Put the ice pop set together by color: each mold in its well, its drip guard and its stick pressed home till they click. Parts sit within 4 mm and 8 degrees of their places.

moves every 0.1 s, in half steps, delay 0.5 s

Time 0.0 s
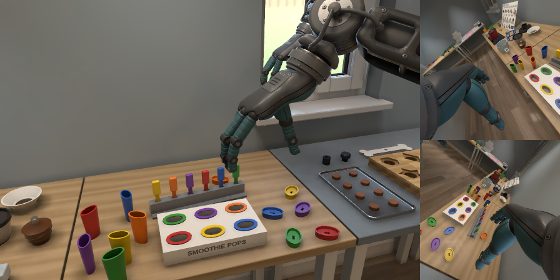C524 R553558472500600500404500474096t515488623i521606624m504606625r487607622e615457543 L519559365500600499596500526096t515512623i521394624m504394625r487393622e613532317

hold
Lm500502500
Li498500500m500519499r500511501
Li496500500m500544485r500542494
Li495500500m502556462r502564467
Li496500500m502543456r503553448
Lm502520467r503526454
Lr501504475
Lm500502493r500500491
Lt500499501i500502501m500500495
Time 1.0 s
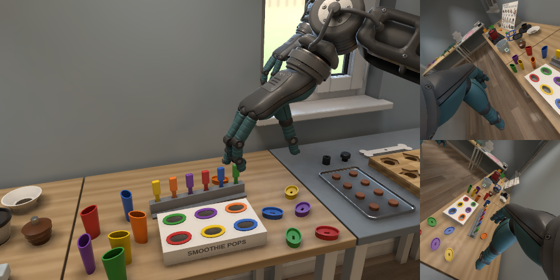C524 R553558472500600500404500474096t515488623i521606624m504606625r487607622e615457543 L519559365500600499596500526077t515512623i517395624m505446601r488448605e613532317

R502494506500492500500 Lt500488501i500517501r500500498
R505484517500480500500 Li500516501
R505476528500470500500 Lt500486501i500513500
R509470533500462500500 Li500511500
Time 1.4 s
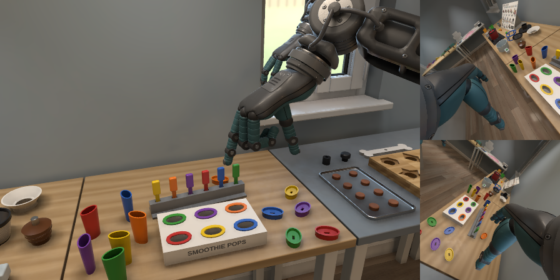C524 R553558472500600500404500474096t515488623i521606624m504606625r487607622e615457543 L519559365500600499596500526072t515512623i515395624m506457578r490460568e613532317

R509468533500462500500 Lt500495498i500512500
R507472527500466500500 Lt500491499i500506500
R505480519500474500500 Lt500489500i500505500
R505488513499482498500 Lt500494500i500506499r500500499
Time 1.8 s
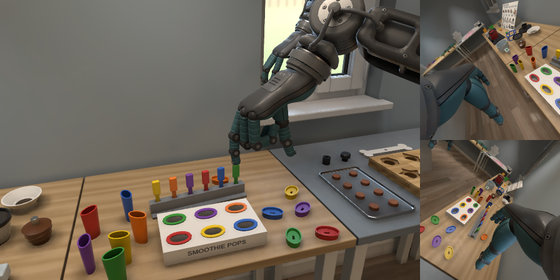C524 R554556475500600500408500461096t515488623i521606624m504606625r487607622e619447539 L519559365500600499596500526051t515499626i515411625m506456574r490460567e613532317

R503494510499490498500 Lt501477498i502526495m500500498r500500497
Lt500497500i500501500m501500500r500500499
Lt500498500i500499501m500500501r500500501
Lt499507501i498486503
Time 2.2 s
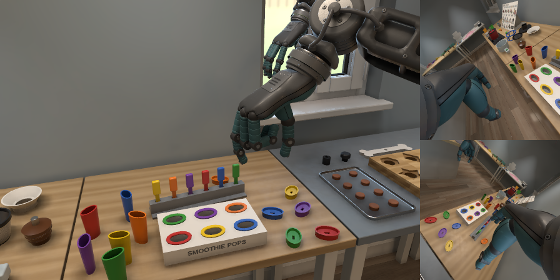C524 R556550481500600500421500439096t515488623i521606624m504606625r487607622e622432528 L519559365500600499596500526037t515490624i515420625m506456574r490460567e613532317

Lr500500501
B502500497
B506500488
Li500500499 B513500475
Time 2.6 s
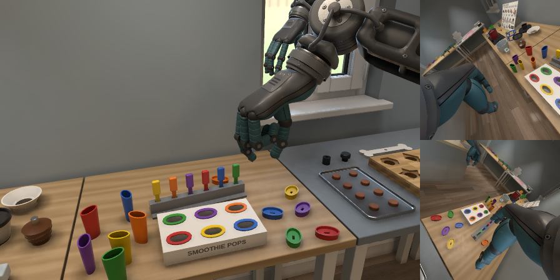C524 R556549482500600500424500435096t515488623i521606624m504606625r487607622e622430526 L519559365500600499596500526022t515480624i516429625m506457574r490460565e613532317

B519500463
B525500452
B530502443
B535504436
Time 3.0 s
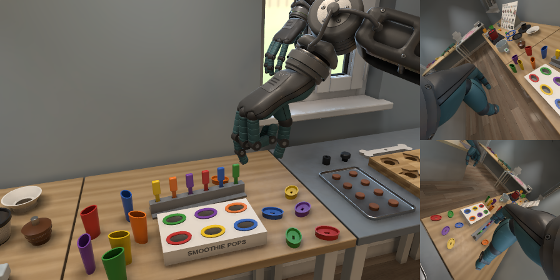C524 R556549483500600500423500437096t515488623i521606624m504606625r487607622e622430526 L517559367500600499597500525029t515483625i515423626m506457575r490460566e611532318

B538505430
B540507425
B540510423
B540513424
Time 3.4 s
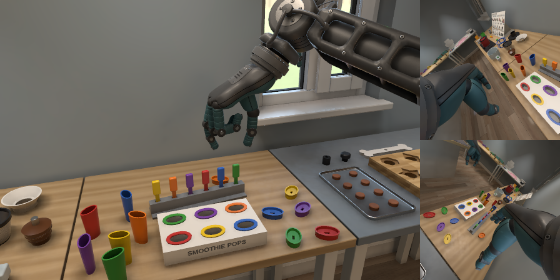C524 R557549497500600500413500450096t515488623i521606624m504606625r487607622e628430529 L500559389500600499600500509029t515484625i515423625m506457575r490460566e588532324

B538514426
B534515430
B530515436
B525514445
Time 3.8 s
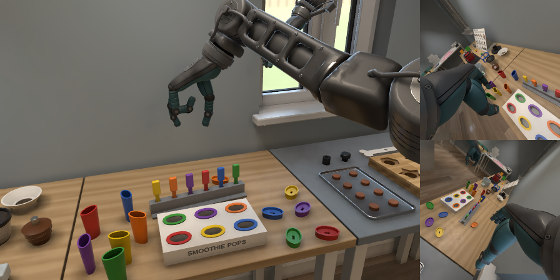C524 R561549511500600500405500468096t515488623i521606624m504606625r487607622e638430527 L483559416500600499599500489029t515484625i515423625m506457575r490460566e554532336

B520513454
B515511465
B509508476
B504503488
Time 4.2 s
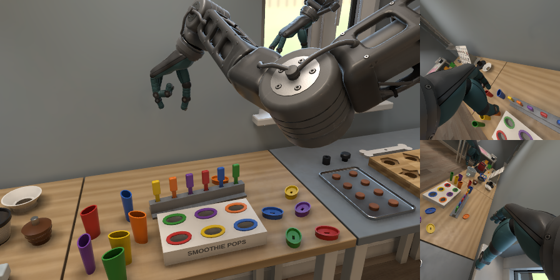C524 R568549520500600499401500489096t515488623i521606624m504606625r487607622e648430521 L473559444500600499595500468029t515484625i515423625m506457575r490460566e524532352

hold
hold
hold
hold
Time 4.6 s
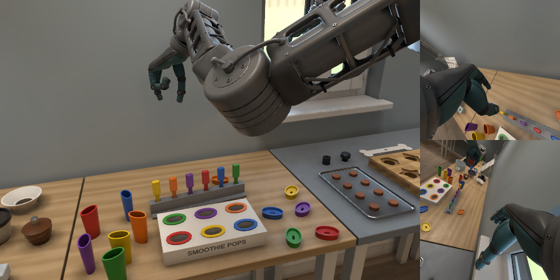C524 R573549524500600500400500500096t515488623i521606624m504606625r487607622e652430515 L470559459499600500591500458029t515484625i515423625m506457575r490460566e511532361

hold
hold
R500502500 L500502500
R500512500e500512500 L500512500e500512500
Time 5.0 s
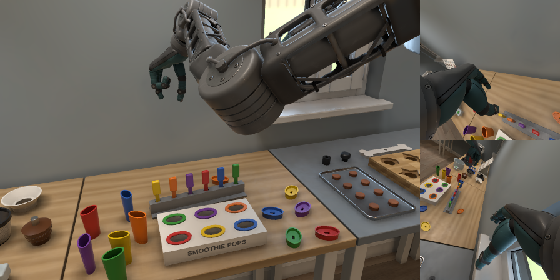C524 R574549524500600500400500501096t515488623i521606624m504606625r487607622e653430515 L470559459499600500590500457029t515484625i515423625m506457575r490460566e511532362

R500526500e499526498 L500526500e500528500
R500540500e500540500 L500542500e500540500
R500550500e502550508 L500550500e502546499
R500552500e503552510 L500552500e502546499
R500546500e502546506 L500546500e502544499
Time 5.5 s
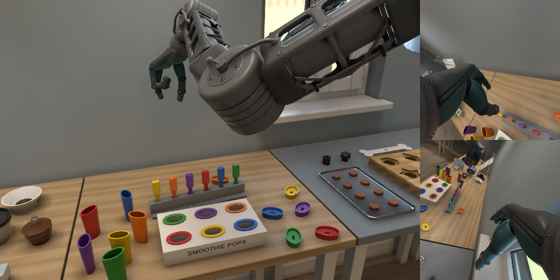C524 R574550524500600500400500501096t515488623i521606624m504606625r487607622e653431515 L470560460499600500590501457029t515484625i515423625m506457575r490460566e511533362

R500538500e500540500 L500538500e500540500
R500538500e499538498 L500536500e498538501
R500540500e499540498 L500540500e498540501
R500534500e498534492 L500534500e498540501
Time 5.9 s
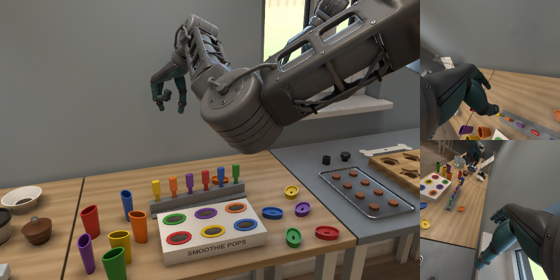C524 R574560524500600500400500501096t515488623i521606624m504606625r487607622e653442516 L470571460499600500590500457029t515484625i515423625m506457575r490460566e511543361

R500520500e496518486 L500520500e496528501
Re497506490
hold
hold
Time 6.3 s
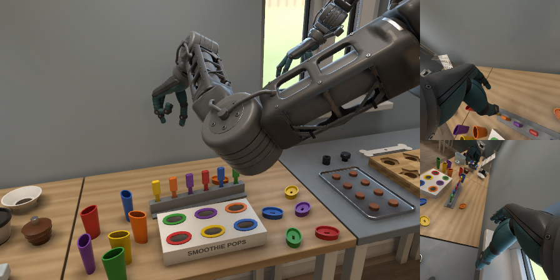C524 R574570524500600500400500501096t515488623i521606624m504606625r487607622e653451516 L470581460499600500590500457029t515484625i515423625m506457575r490460566e511552361

hold
hold
R500500500 L475500484500492500500
L448500466500482500500
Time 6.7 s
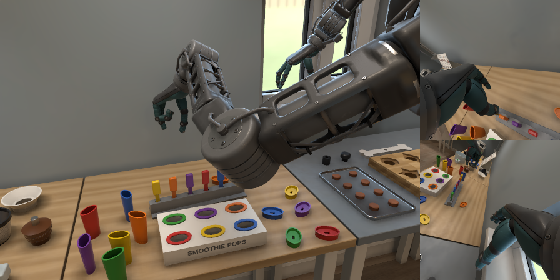C524 R574572524500600500400500501096t515488623i521606624m504606625r487607622e653453514 L470582460499600500590501457029t515484625i515423625m506457575r490460566e510555362

L423500450500466500500
L410502441500454500500
L405506438498446501500
L408514439498442501500
L426546453498440501500e502490531
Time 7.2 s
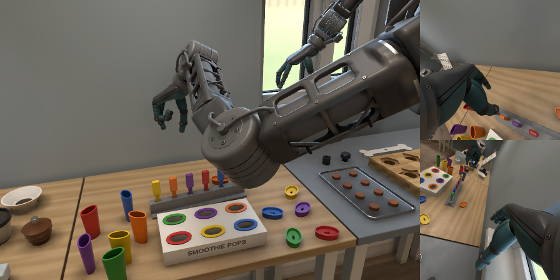C524 R574572524500600500400500501096t515488623i521606624m504606625r487607622e653453514 L467582457499600500592500461029t515484625i515423625m506457575r490460566e510555360

L448580466498440501500e509498543
L470598481498446501500e518506553
L483602490499452502500e522506560
L493590496501462502500e523502558
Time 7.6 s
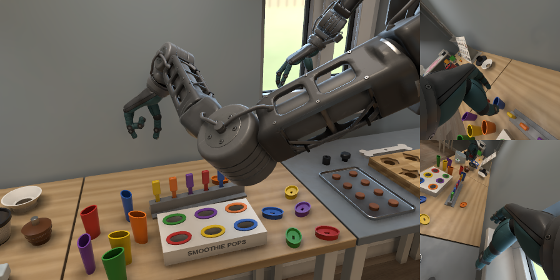C524 R574572524500600500400500501096t515488623i521606624m504606625r487607622e653453514 L447583444500600499600500496029t515484625i515423625m506457575r490460566e509552362

L498572499500474500500e519496551
L499552498500484500500
L500534500501490502500
L500518500
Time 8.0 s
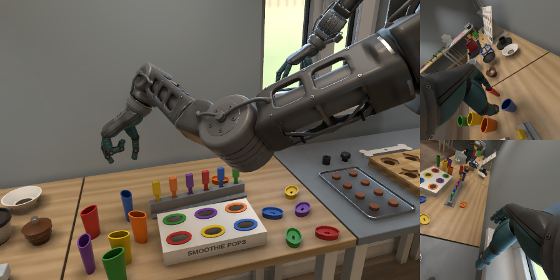C524 R574572524500600500400500501096t515488623i521606624m504606625r487607622e653453514 L437600438501600498593500537029t515484625i515423625m506457575r490460566e512552373

hold
hold
hold
hold
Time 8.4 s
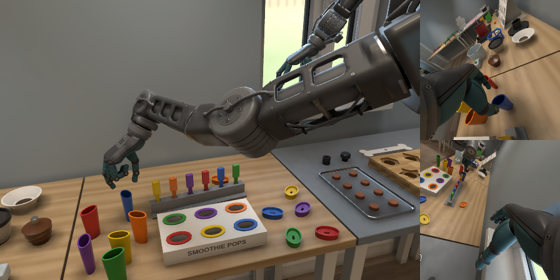C524 R574572524500600500400500501096t515488623i521606624m504606625r487607622e653453515 L436614437501600499584500554029t515484625i515423625m506457575r490460566e515552381

L500516500t500494500i500504500
L500532500498500501500
L500536500i500504500
L501530502t500495499i500504500
L500520500t500495500i500504500
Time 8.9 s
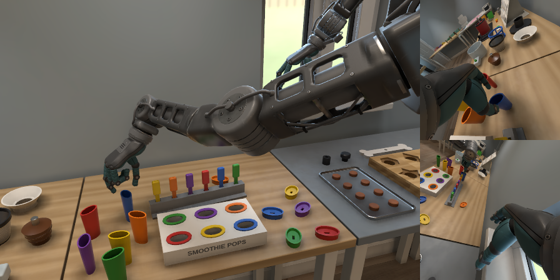C524 R574572524500600500400500501096t515488623i521606624m504606625r487607622e653453515 L436615437500600499584500554029t515484625i515423625m506457575r490460566e515552382

L500510500i500504500
Lt500497500i500504500
Lt500496500i500504500
L500500500t500495500i500504500
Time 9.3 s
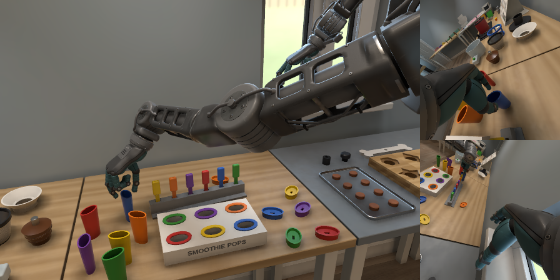C524 R574572524500600500400500501096t515488623i521606624m504606625r487607622e653453515 L436622437500600498584501554022t515478625i515427625m506457575r490460566e517551386

Lt500498500i500502500
Lt500497499i500504499m500500499r500500499
L500496500t501493498i501508498m500500497r500500497
L502474499500504500500t501489497i501511497
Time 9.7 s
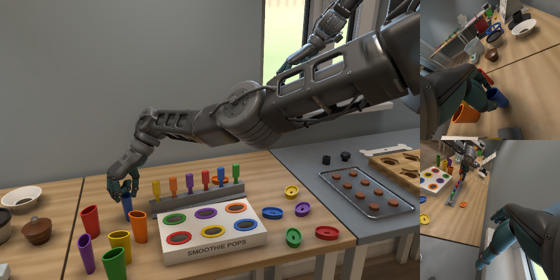C524 R574572524500600500400500501096t515488623i521606624m504606625r487607622e653453515 L436624437500600498584501554015t515473624i515431625m506457575r490460566e518551387

L504452499500510500500m500500497r500500497
L516446492500520500500t501489497i501511497m500500497r500500497
L532448490502528499500m500500497
L546454486499532498500m500500497r500500497
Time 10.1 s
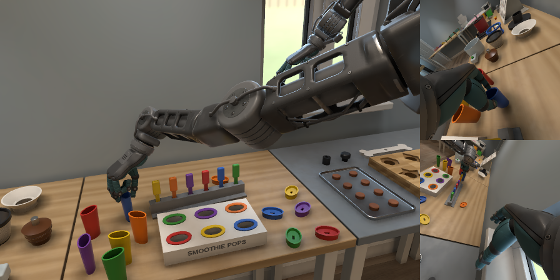C524 R574572524500600500400500501096t515488623i521606624m504606625r487607622e653453515 L436624437500600498584501554013t515472625i515432625m506457574r490460566e518551387

L564468483499542498500m500500497r500500497e497530400
L583484478500554500500e505530383
L592496472500560500500m500500497r500499497e512524379
L592500474501562498500e515512389
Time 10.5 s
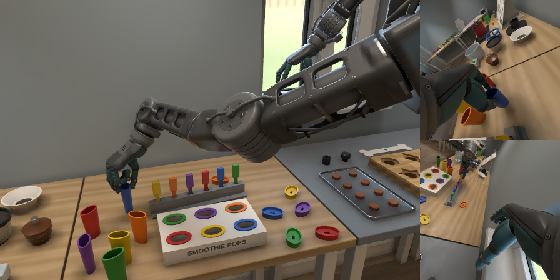C524 R574572524500600500400500501096t515488623i521606624m504606625r487607622e653453515 L439614436500600498589501545011t515471624i515433625m506456570r490460562e515557371

L589500477501564498500m500500497e514502395
L587500476501564498500m500499498r500499499e514492401
L585500476501564498500e513482408
L585500478501566498500
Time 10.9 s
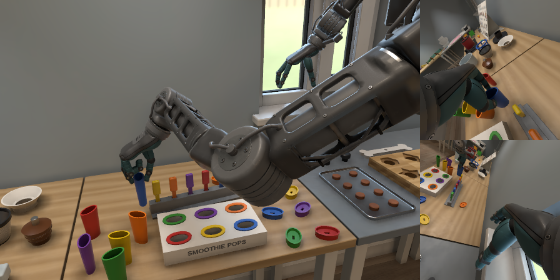C524 R574572524500600499400500501096t515488623i521606624m504606625r487607622e653453515 L454608432499600498599502512011t515471624i515433625m506456567r490460559e516563348

L585500476502564499500t500489497m500499499r500498499
L587500476502564499500
L589500475501562498500
L591500475501560498500
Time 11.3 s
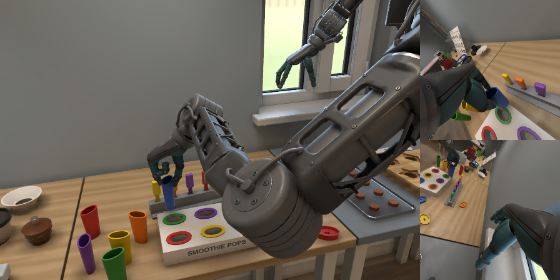C524 R574572524500600499400500501096t515488623i521606624m504606625r487607622e653453514 L473608426499600499594501466012t515471624i515433625m506456564r490458556e519562326

L587500476501554498500
L581502477499544498500
L570502482499534498500
L556504485502526499500
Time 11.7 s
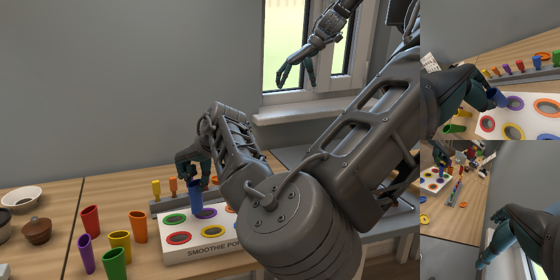C524 R574572524500600500400500501096t515488623i521606624m504606625r487607622e653453515 L494608420498600499563501422012t515471624i515433625m506455563r490456555e522555310

L538504488502516499500
L523508492499508498500
L510506497499504498500
hold
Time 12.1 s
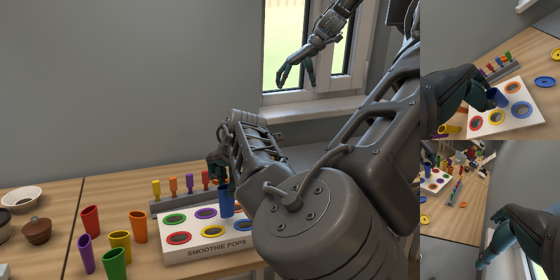C524 R574572524500600500400500501096t515488623i521606624m504606625r487607622e653453515 L510608415499600500535500406012t515471624i515433625m506455563r490456555e524550302

hold
hold
hold
L499506498502500501500
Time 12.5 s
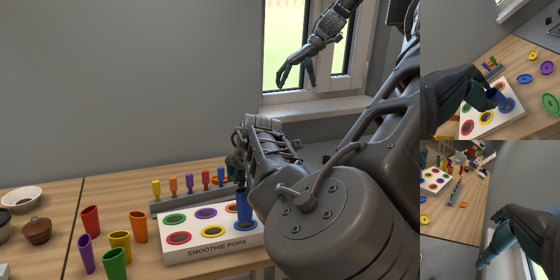C524 R574572524500600500400500501096t515488623i521606624m504606625r487607622e653453515 L517609413499600500525500403012t515471624i515433625m506455563r490456555e525548300

L499514496505500503500
L501530498e504502499
L500544500
L501544502
L502536499
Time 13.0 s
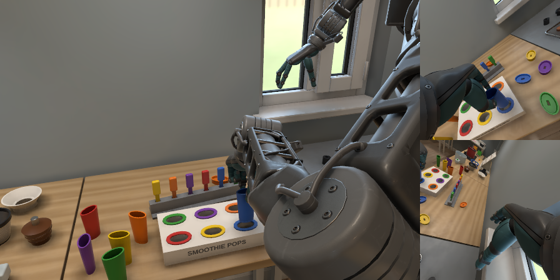C524 R574572524500600500400500501096t515488623i521606624m504606625r487607622e653453515 L517610413499600501524501403012t515471624i515433625m506455563r490456555e526548299

L499524498
L498514501
hold
hold
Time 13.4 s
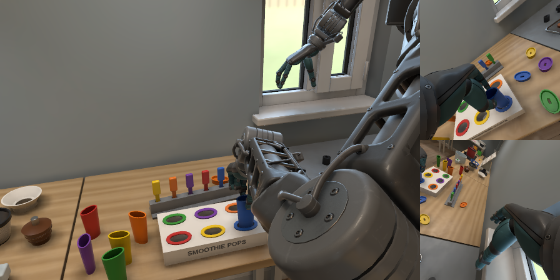C524 R574572524500600500400500501096t515488623i521606624m504606625r487607622e653453515 L517617413498600502524503403012t514471624i515433625m506455563r490456555e527550300

hold
Lt500495499i501506499
L500498500t499500500i500501500
Lt500502500i500498500
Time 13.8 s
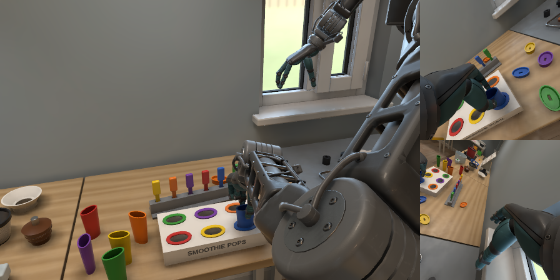C524 R574572524500600500400500501096t515488623i521606624m504606625r487607622e653453515 L517622413498600502524503403012t514471624i515433625m506455563r490456555e527552300

L500498500t500504500i500496500
L500496500t501511500i500490500m500501503r500501502
L499488498i500490500m500501506r500503506
L496470499i500495500r500503507
L484458500500502500500t500503500m500500506r500502507
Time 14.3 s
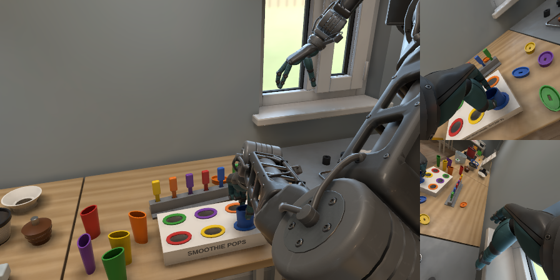C524 R574572524500600500400500501096t515488623i521606624m504606625r487607622e653453515 L517621413498600502524503403014t514472624i515432625m506455563r490456555e527552300

L445464502500512500500m500500506r500501505
L405480502498520501500m500501505
L385490503500524500500r500500502
L383496503500528500500
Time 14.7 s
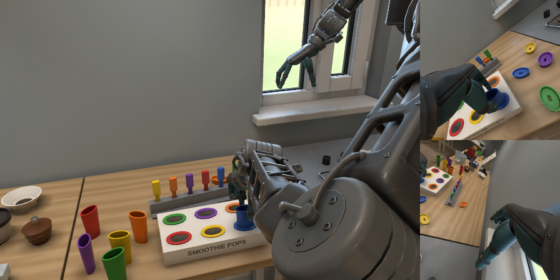C524 R574572524500600500400500501096t515488623i521606624m504606625r487607622e653453515 L517619413498600502524503403028t515482624i515423625m506456567r490458559e527550300

L383498501498532501500m500500501
L383500501498534501500
L385500503500534500500
L387498504500532500500
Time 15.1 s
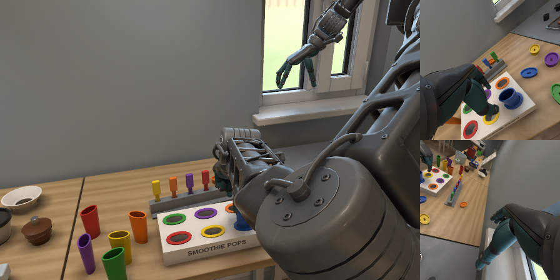C524 R574572524500600500400500501096t515488623i521606624m504606625r487607622e653453515 L503613413498600502514502401029t515484624i515423625m506456573r490460565e520544302

L395500502499528502500
L405504502499524502500
L423512499499516502500
L442518499499510502500
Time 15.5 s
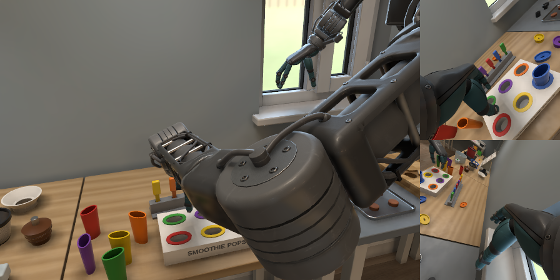C524 R574572524500600500400500501096t515488623i521606624m504606625r487607622e653453515 L477613413499600501491501400029t515484624i515423625m506457574r490460566e513545314

L467522498498506501500
L485520500500504500500
hold
L498504499
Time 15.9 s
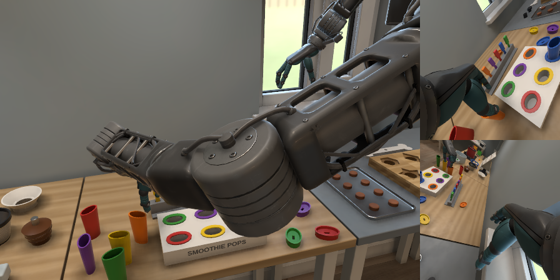C524 R574572524500600500400500501096t515488623i521606624m504606625r487607622e653453515 L456613414499600501471501404029t515484624i515423625m506457574r490460566e507547331

hold
L500500500
hold
hold
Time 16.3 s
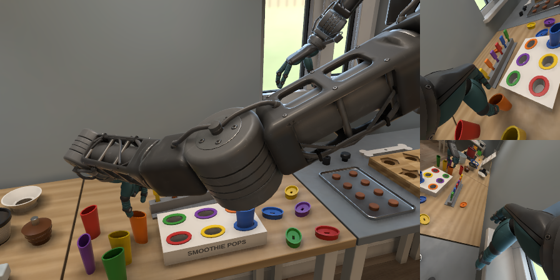C524 R574572524500600500400500501096t515488623i521606624m504606625r487607622e653453515 L450617414499600501467501406029t515484624i515423625m506457574r490460566e506548338

hold
L500514500498500501500t500495500i500505500
L502528499496498501500
L502530499t500495500i500505500
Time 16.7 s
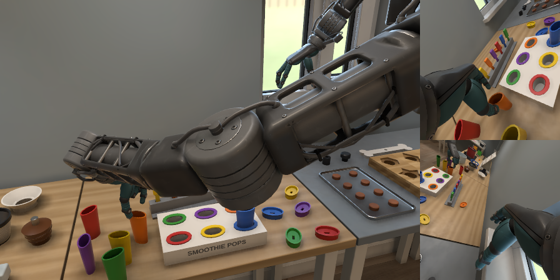C524 R574572524500600500400500501096t515488623i521606624m504606625r487607622e653453515 L449617414499600501467501406029t515484624i515423625m506457574r490460566e506548338

L502526499t500496500i500505500
L500518500t500496500i500505500
L500510500t500496500i500505500
Lt500495500i500505500
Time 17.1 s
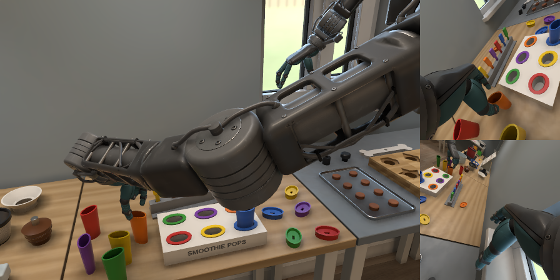C524 R574572524500600500400500501096t515488623i521606624m504606625r487607622e653453515 L449620414499600500467499405024t515481624i515426625m506457574r490460566e506549339

Lt500495500i500505500
L501500502t500495500i500505500
Lt500497499i500503499
Lt501493498i501507498m500500498r500500498
